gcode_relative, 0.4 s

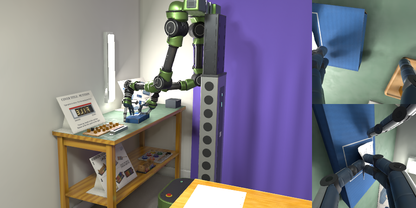R 464 -25 67, 76 6 -64, 64 5 77, 0, tips 0 -7 145, 12 6 146, -12 5 146. L 505 102 53, 1 -14 -99, -11 98 -14, 126, tips 0 75 146, 12 -73 147, -12 -74 147. Base. Camera -692 2249 618, 40 -90 -19, -91 -41 1

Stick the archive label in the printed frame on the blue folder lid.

T1 G91 G1 X2.7 Y1.0 Z6.1 A0.2 B-2.9 C0.0 S0.3
T2 G91 G1 X-0.3 Y1.1 Z-13.1
